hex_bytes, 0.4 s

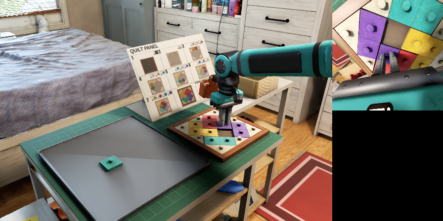R 212 523 934, 0 100 0, -89 0 -45, 13. Camera 1411, 0 45 89, 100 1 0

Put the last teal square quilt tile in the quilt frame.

7FD7FF7FD800800800BAE
